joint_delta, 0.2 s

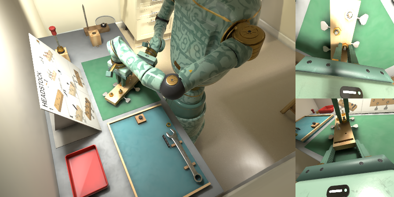R joints -5 36 -47 133 -16 -43 -124, 354 -64 25, 80 50 -34, 53 -85 0, 63. L joints 80 9 -84 84 110 -112 -41, 463 -10 54, 0 1 -100, 46 -89 -1, 18. Torso joints 349. Base. Camera 642 603 751, -29 -54 -79, -90 42 5

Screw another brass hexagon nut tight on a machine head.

R501502499500502501499490 L476497531500490466224482 B500500500
